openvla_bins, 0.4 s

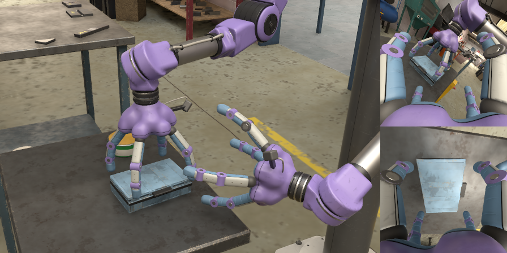R -97 105 1147, 2 91 41, -23 41 -88, 185, tips 0 -102 179, 102 0 179, 0 102 179, -102 0 179. L 57 67 1042, -86 -29 43, 14 -93 -34, 195, tips 0 110 179, 110 0 179, 0 -110 179, -110 0 179. Camera 683, 1 -89 -45

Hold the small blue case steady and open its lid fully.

127 153 143 128 130 129 208 128 133 128 118 128 128 128 118 128 138 128 128 128 128 128 128 128 128 255 128 128 128 128 128 128 128 128 128 128 128 128
